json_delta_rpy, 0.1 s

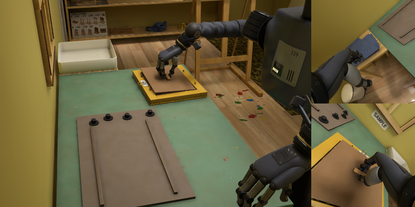R 322 -494 53, 8 -6 -100, 99 -9 8, 9, tips 15 31 125, 24 54 126, 6 55 125, -10 43 56, -22 42 51. L 471 390 173, 1 0 -100, -98 17 -1, 72, tips 15 -3 125, 21 -90 125, 4 -91 125, -12 -91 122, -28 -93 108. Camera 865 808 688, -31 -82 -48, -93 35 0

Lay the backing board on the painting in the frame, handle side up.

{"right": {"position": {"x": -1.1, "y": 1.6, "z": -0.3}, "grip": 0.00}}
